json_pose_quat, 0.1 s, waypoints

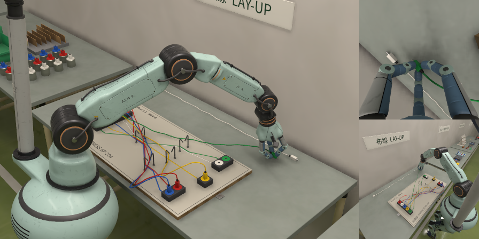R 618 -295 19, 23 -8 -97, -37 92 -16, 12, tips 0 -16 144, 12 6 146, -12 5 146. Base. Camera -597 -1103 1044, 58 62 -52, 73 -68 -1
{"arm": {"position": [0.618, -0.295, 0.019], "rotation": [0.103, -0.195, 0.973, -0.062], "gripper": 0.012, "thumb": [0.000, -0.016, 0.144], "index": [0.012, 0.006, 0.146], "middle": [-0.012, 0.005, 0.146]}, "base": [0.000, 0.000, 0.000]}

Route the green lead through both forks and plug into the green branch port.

{"arm": {"position": [0.618, -0.295, 0.031], "rotation": [0.104, -0.194, 0.974, -0.060], "gripper": 0.001, "thumb": [0.000, -0.015, 0.144], "index": [0.003, 0.002, 0.141], "middle": [-0.002, 0.003, 0.142]}}
